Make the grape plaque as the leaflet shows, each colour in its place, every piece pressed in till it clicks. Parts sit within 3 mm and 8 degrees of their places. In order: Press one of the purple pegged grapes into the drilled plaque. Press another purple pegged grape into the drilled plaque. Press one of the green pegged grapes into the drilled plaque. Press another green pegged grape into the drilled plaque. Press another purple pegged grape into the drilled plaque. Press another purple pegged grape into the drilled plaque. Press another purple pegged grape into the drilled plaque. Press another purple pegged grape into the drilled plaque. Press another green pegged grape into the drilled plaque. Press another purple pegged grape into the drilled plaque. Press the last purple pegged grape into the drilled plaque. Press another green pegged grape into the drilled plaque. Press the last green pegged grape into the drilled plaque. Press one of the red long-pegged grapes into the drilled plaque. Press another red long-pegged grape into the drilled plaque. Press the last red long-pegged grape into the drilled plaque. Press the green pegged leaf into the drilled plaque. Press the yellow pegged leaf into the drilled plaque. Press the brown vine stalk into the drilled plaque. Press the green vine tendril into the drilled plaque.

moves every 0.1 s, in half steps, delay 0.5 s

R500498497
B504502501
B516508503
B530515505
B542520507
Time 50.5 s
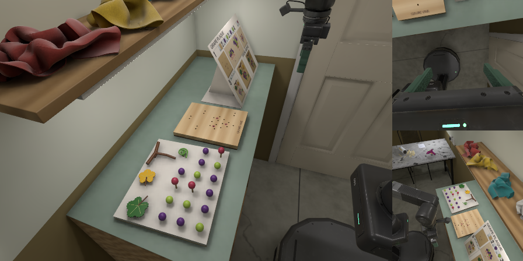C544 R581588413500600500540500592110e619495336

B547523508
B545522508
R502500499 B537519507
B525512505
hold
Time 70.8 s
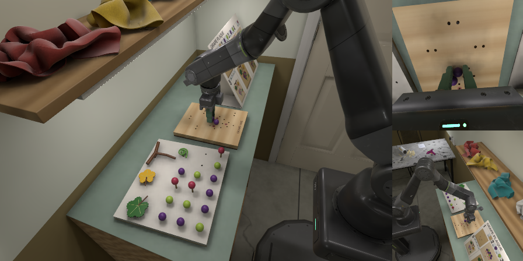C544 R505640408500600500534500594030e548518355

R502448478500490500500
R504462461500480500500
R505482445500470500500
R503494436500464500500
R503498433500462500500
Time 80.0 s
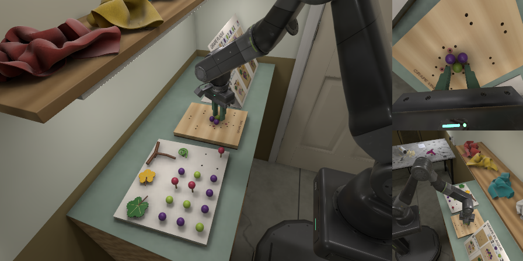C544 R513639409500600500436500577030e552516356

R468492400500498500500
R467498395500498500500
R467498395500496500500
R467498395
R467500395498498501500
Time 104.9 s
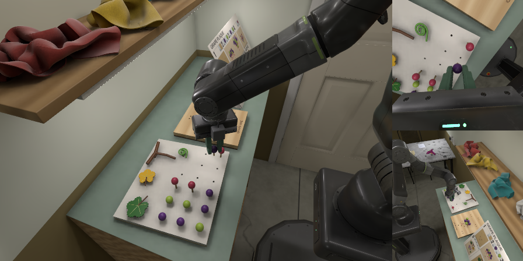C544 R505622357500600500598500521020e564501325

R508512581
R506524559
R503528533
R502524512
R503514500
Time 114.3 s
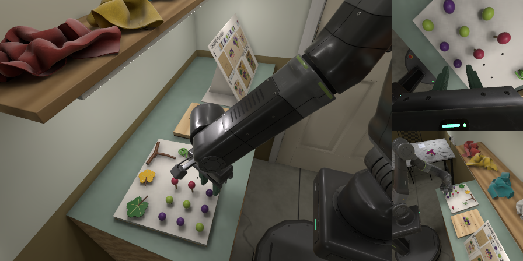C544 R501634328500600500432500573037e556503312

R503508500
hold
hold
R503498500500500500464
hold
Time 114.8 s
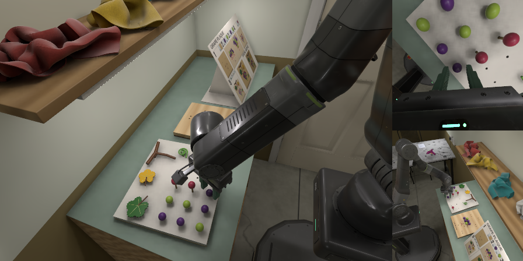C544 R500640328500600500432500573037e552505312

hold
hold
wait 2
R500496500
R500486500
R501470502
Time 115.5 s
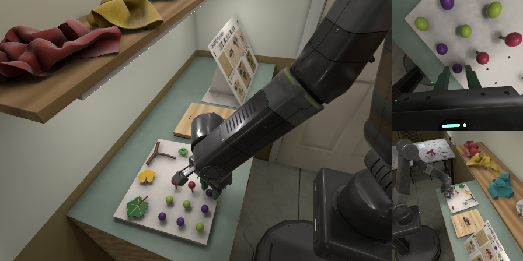C544 R501640328500600500432500573020e551506312

R501444502
R503424507
R510428538
R515448573
R517474594499502498500
R518490606
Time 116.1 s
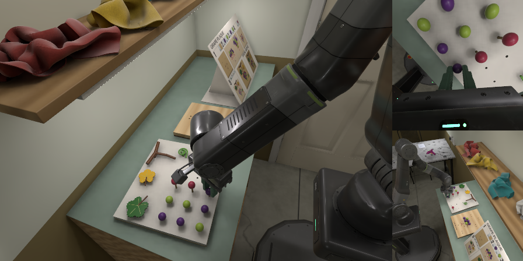C544 R501636328500600500432500573020e556503312

R519500610500502500500
R521500609503502500500
R521500609503502500500
R521500609
R521500609502502499500
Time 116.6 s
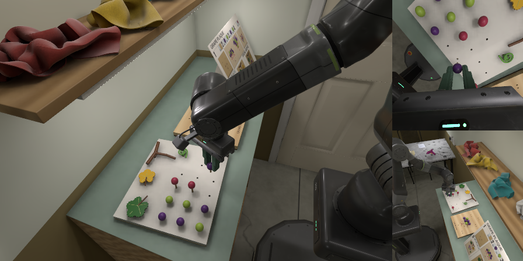C544 R503623341500600499432500574020e565500317

R518500609
R518500609500502500500
R520500607501502502500
R521498609503502500500
R520500605
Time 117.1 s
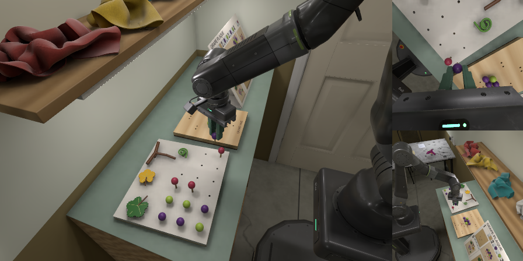C544 R508623373500600499434500575020e563502333

R517512589502502499500
R514522568
R508528539
R504526515
R501514502
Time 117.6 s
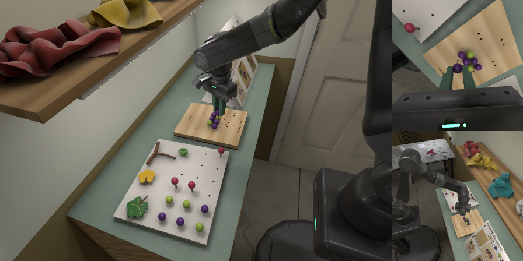C544 R512623399500600499435500576020e560507345

hold
hold
hold
hold
hold
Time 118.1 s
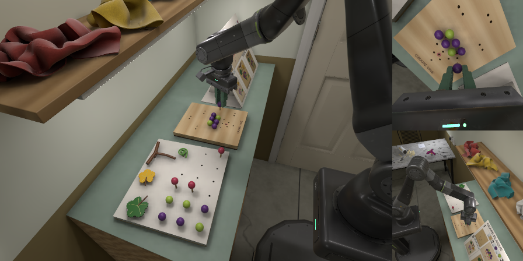C544 R515629415500600500436500576020e557513355

R501498494
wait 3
R500510497
R500522497
R500528497
R500528497
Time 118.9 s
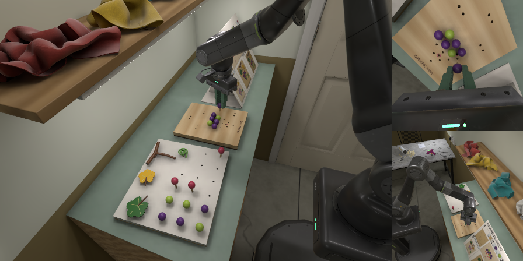C544 R515629415500600500436500576020e557513355

R500526497
R502522499
R503522497
R502528499
R500526497
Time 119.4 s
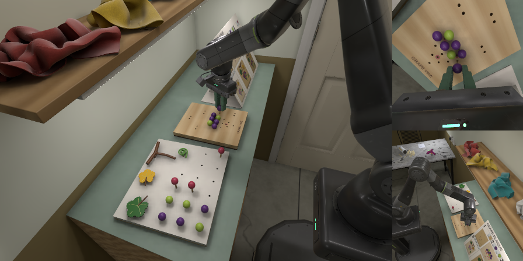C544 R515633415500600500436500576020e555514357

R500522497
R500522497
hold
hold
hold
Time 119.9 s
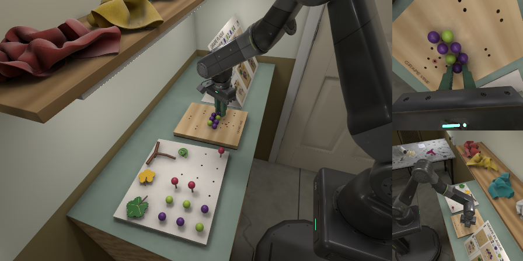C544 R515640415500600500436500576020e553517359

R500506497
R500496497
R500494497
hold
hold
R500494497500500500510
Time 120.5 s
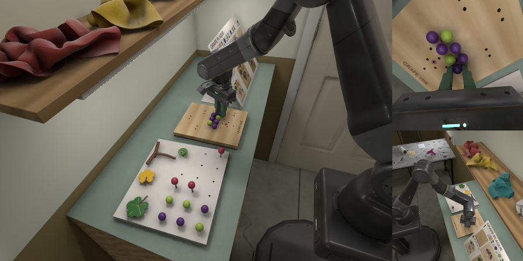C544 R515640415500600500436500577020e552518359

hold
hold
hold
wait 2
R502492499
R503482497
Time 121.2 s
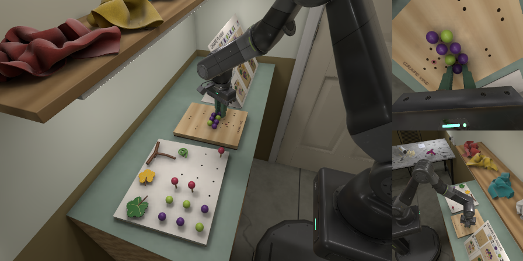C544 R515640415500600500436500577030e553517359

R501464492500502500507
R499444480500504500500
R492446455500512500500
R487470423500522500500
R482492401500528500500
R482498394500530500500
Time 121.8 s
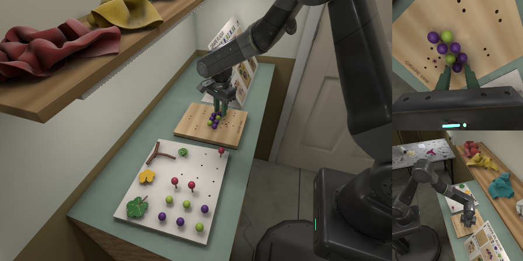C544 R515638415500600500436500577029e553516358

R483498393498530501500
R483498393498530501500
R483498393500530500500
R482498394500528500500
R483498396497528500500
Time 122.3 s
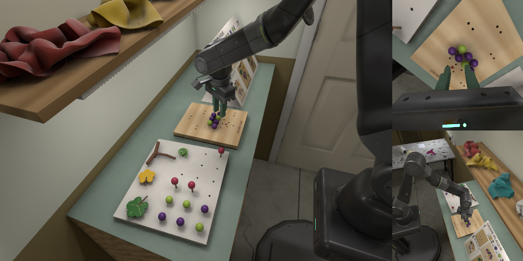C544 R512629400500600500448500585029e557509347

R483498396498530501500
R483500396498530501500
R482498394498530501500
R483498396497530500500
R483500396497530500500
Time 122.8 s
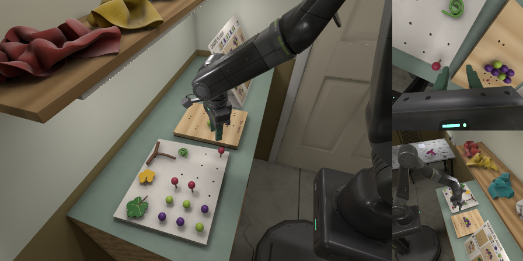C544 R507629372500600501473499596036e559504332

R483500396500530500500
R483498396500530500500
R484502403498528501500
R483512418498524501500
R488520443498518501500
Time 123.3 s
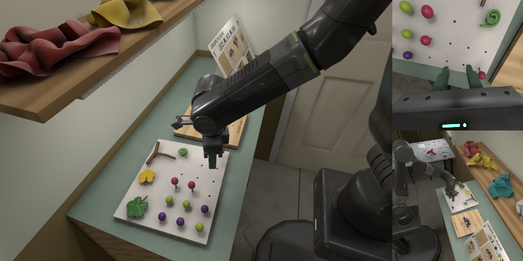C544 R502629344500600500500500600036e560502319

R496524473
R501518492
R502508499
hold
hold
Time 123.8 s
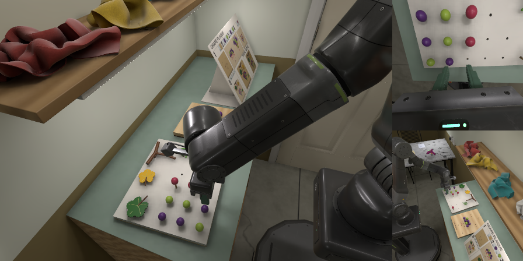C544 R498630318500600501526499597036e559502308

hold
hold
R503500503
hold
R503500503
hold
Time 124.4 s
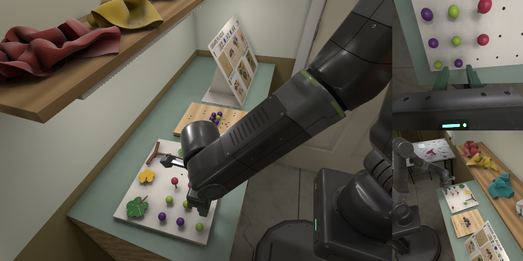C544 R497634314500600500530500596036e556504306

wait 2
R501504502
R501512502
R501520502
R501526502
R501524502
R501516502
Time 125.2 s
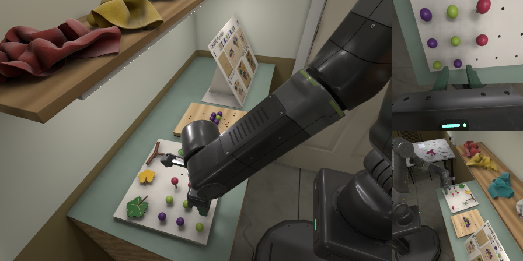C544 R497634315500600500530500596036e556504306

R503506500
hold
hold
R503500500500500500464
hold
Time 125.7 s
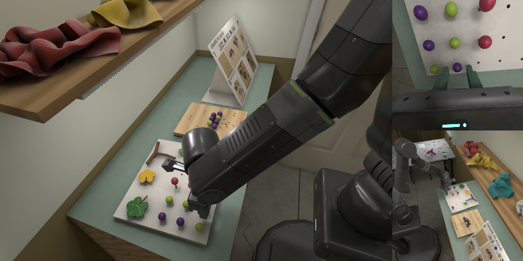C544 R497639315500600500530500596036e551506306

hold
R501498502
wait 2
R503496500
R503486500
R503472500
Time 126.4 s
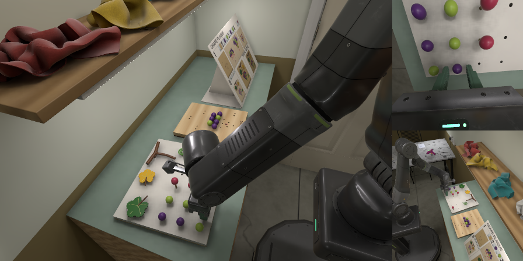C544 R497640315500600500530500596036e550507306

R501448502
R502428506
R508428532
R516442564
R520468589499502498500
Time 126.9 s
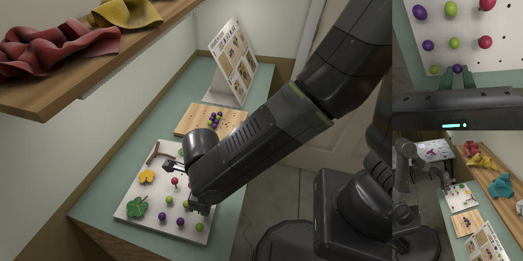C544 R497638315500600500530500596020e553505306

R523490599
R524500604502502499500
R525500605503502500500
R524500606503502500500
R524500606
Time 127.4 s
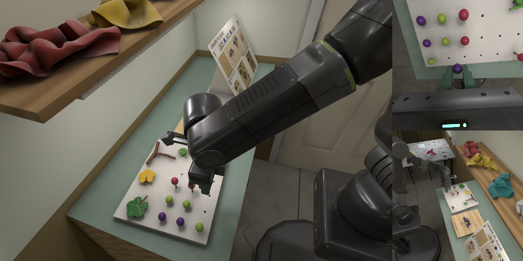C544 R499623324500600499530501595020e563500310

R525500605502502499500
R525500605500504500500
R524500604
R524500604503502500500
R523500605
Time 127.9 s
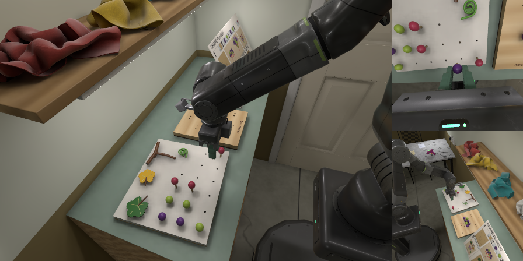C544 R505623352500600499532501595020e565500321

R523502602502502499500
R520512586
R516524564
R510528535
R504524512
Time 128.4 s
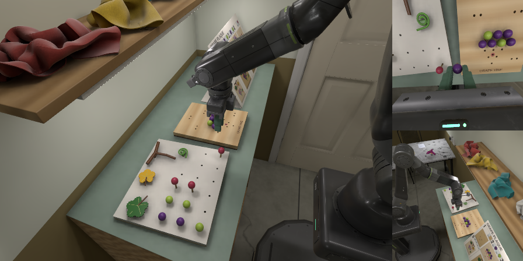C544 R511623380500600499534501594020e563502333

R503514500
hold
hold
R500498497
hold
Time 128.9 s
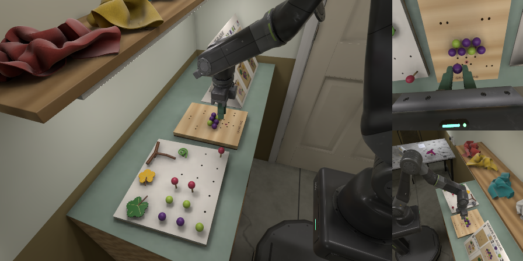C544 R515628397500600499535500594020e559507345

hold
R500498497
R502498496
R502498496
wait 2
R502510499
R502520499
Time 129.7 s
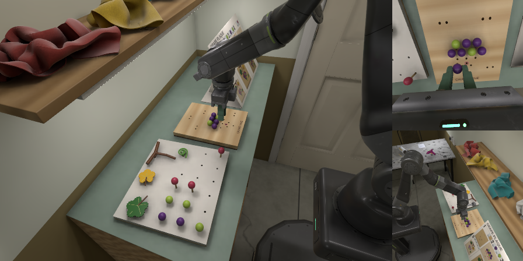C544 R515629397500600500535500594020e559508345

R503528500
R503530500
R502526499
R500520497
R500522497
R502526499
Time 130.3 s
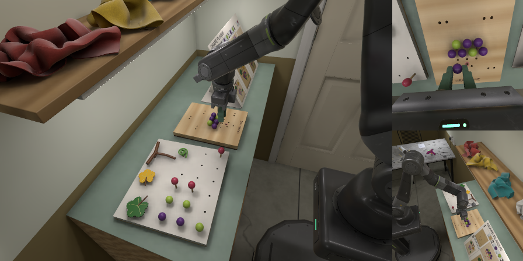C544 R515632397500600500535500594020e557509347

R502526499
R502520499
R502520499
hold
hold
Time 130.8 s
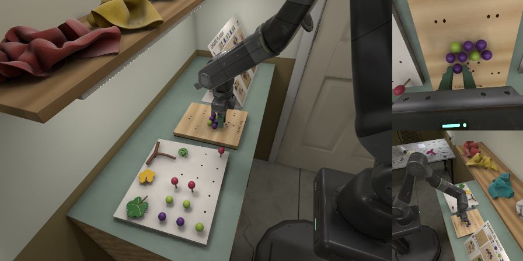C544 R515638397500600500535500594020e554511349

R502506499
R502496499
R502494499
hold
hold
R502494499500502500510
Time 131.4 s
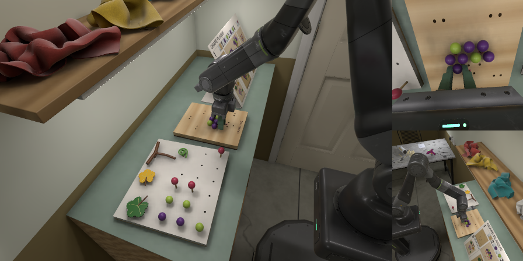C544 R515640397500600500535500594020e553512350

R502494499500500500509
hold
hold
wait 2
R500492497
R502480499
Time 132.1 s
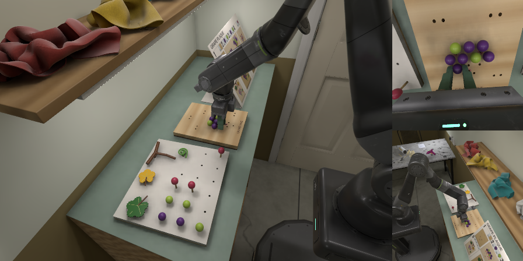C544 R515640397501600500534500594028e554512349

R500462490501500502507
R494446477500496500500
R483450450500490500500
R470472421500484500500
R464492401500480500500
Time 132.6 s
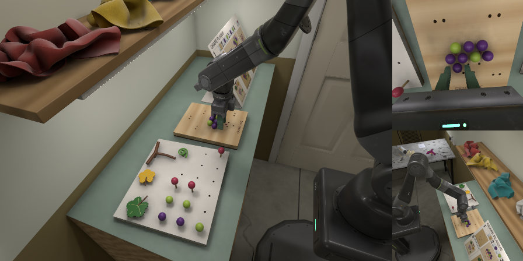C544 R515638397500600500535500594029e554511348

R463500396500478500500
R463498396498478501500
R464498398498478501500
R464498398500478500500
R463500396500478500500
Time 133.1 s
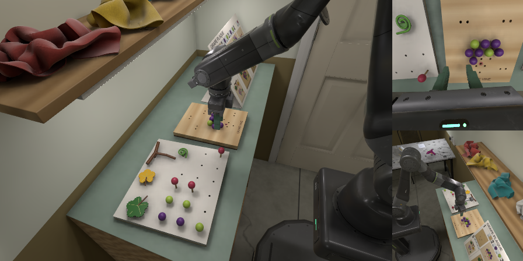C544 R509629382500600500524500597036e558506337

R461500398498478501500
R463498399498478501500
R463498399498478501500
R463498396498478501500
R465502402498480501500
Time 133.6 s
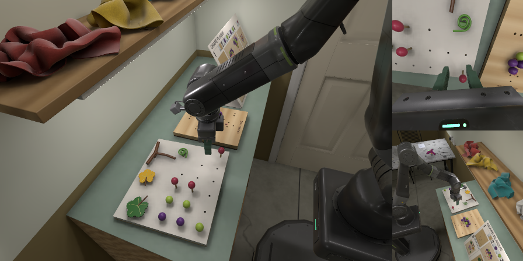C544 R499629355500600501504499600036e556504324

R470508414500482500500
R478516438499486498500
R491522469
R498520491498498501500
hold
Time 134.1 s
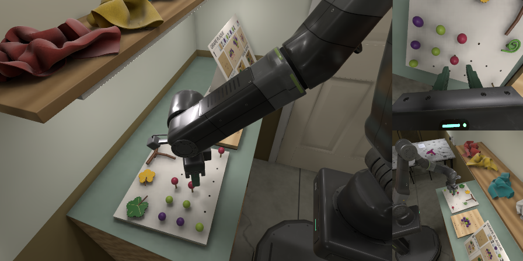C544 R489629330500600500486500599036e554505314

hold
R501498502
hold
hold
hold
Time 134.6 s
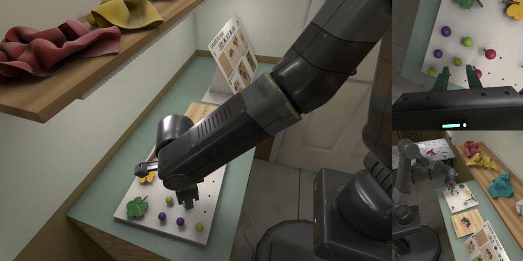C544 R485634319500600500478500597036e548508308

R503498503
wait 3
R503504500
R503512500
R503522500
R503526500
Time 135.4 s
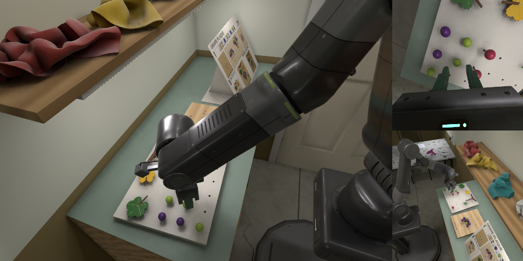C544 R485633319500600500478500598036e548508308

R503522500
R503516500
hold
hold
hold
R503498500500500500464
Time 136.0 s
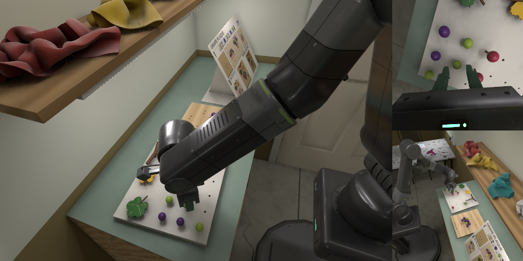C544 R485638319500600500478500598036e545510308

hold
hold
hold
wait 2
R503492500
R503480500
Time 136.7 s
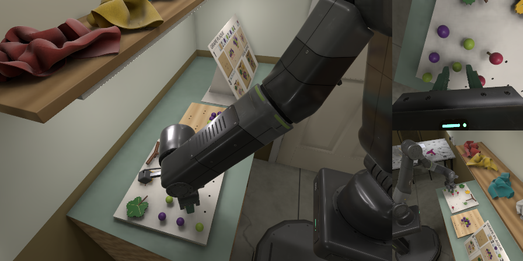C544 R485640319500600500478500598035e544510308

R501456502
R503430503
R510422522
R524436555
R535462585500502500500
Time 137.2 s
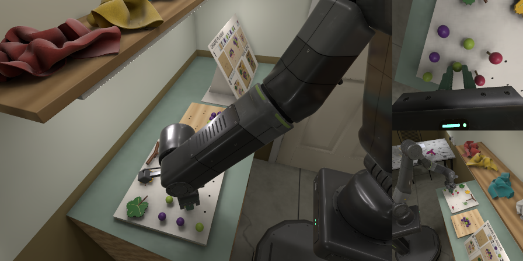C544 R485638319500600500478500598020e545510308

R540484598
R543496604500502500500
R543500604500502500500
R543500604502502499500
R543500604502502499500
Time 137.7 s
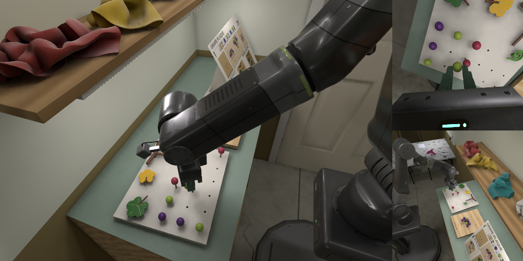C544 R488623327500600500478500598020e555504311

R543500604
R541498606503502500500
R541498606503504500500
R543500604
R543500604
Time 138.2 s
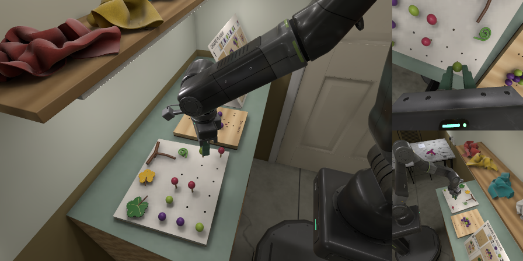C544 R500622357500600499480501598020e561502325

R543498604502502499500
R539506594
R533516579500502500500
R521524555
R511528527
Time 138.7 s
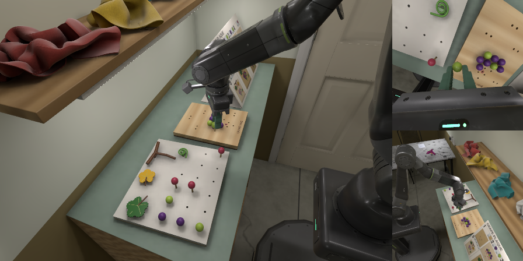C544 R510622383500600499482501598020e562503334

R505522506503500500500
R502510499
hold
hold
hold
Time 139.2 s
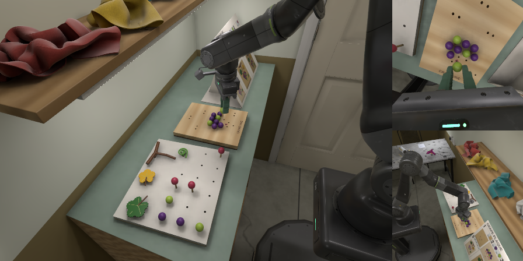C544 R518627404500600499483501599020e560508348

hold
hold
R502498496
hold
R502498496
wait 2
R502506499
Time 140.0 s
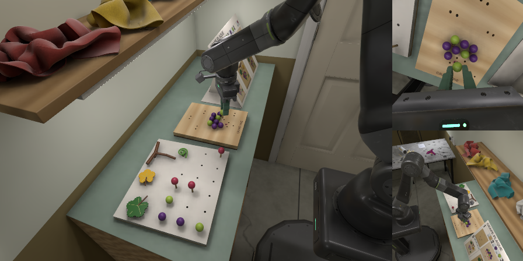C544 R518629404500600500483500599020e560508349

R502514499
R502522499
R500526500
R502524499
R502518499
R502512499
R502510499
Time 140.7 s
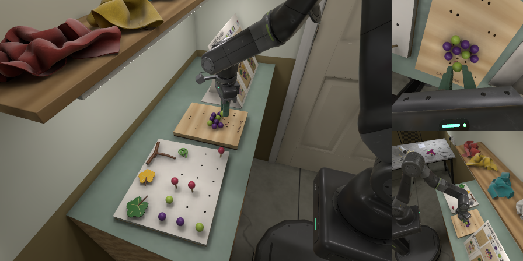C544 R518631404500600500483500599020e559509350

hold
R500500497
R500498497
hold
R502498499500500500510
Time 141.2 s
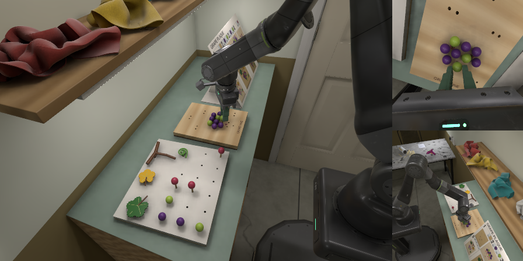C544 R518636404500600500483500599020e556512352

R502498499500500500505
hold
hold
hold
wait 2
R502492499
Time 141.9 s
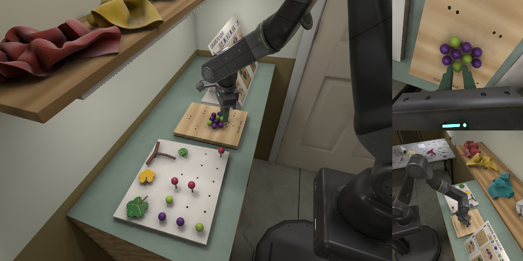C544 R518637404500600500483500599020e556512352

R500484497
R495484497
R491490495
R493496495
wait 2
R502500499500500500475
